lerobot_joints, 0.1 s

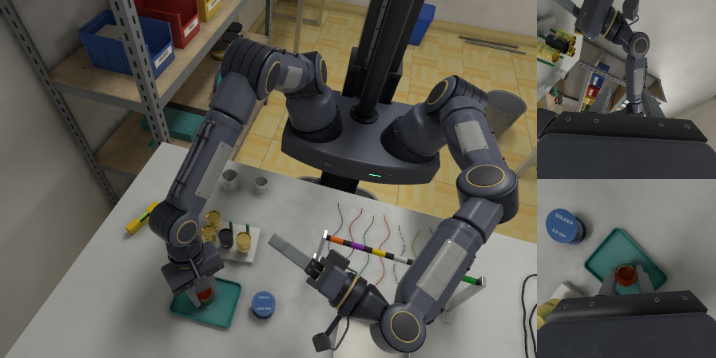R joints -1 55 -26 64 21 53 -75, 638 -284 30, 18 22 -96, 76 -65 0, 33. L joints -2 82 40 34 35 85 15, 587 -142 244, -37 -93 8, 40 -8 91, 54. Torso joints 473. Camera 864 -109 775, -61 -13 -78, -25 97 4
{"right_j1.pos": -0.8, "right_j2.pos": 55.0, "right_j3.pos": -25.9, "right_j4.pos": 64.3, "right_j5.pos": 20.6, "right_j6.pos": 52.7, "right_j7.pos": -74.6, "right_grip.pos": 30, "left_j1.pos": -1.8, "left_j2.pos": 81.5, "left_j3.pos": 40.0, "left_j4.pos": 33.6, "left_j5.pos": 35.0, "left_j6.pos": 84.7, "left_j7.pos": 14.7, "left_grip.pos": 49, "t1.pos": 472.9}

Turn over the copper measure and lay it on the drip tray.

{"right_j1.pos": -0.9, "right_j2.pos": 55.6, "right_j3.pos": -26.2, "right_j4.pos": 63.9, "right_j5.pos": 20.3, "right_j6.pos": 52.7, "right_j7.pos": -74.3, "right_grip.pos": 49, "left_j1.pos": -1.8, "left_j2.pos": 81.7, "left_j3.pos": 40.0, "left_j4.pos": 33.3, "left_j5.pos": 35.0, "left_j6.pos": 84.8, "left_j7.pos": 14.8, "left_grip.pos": 49, "t1.pos": 472.5}
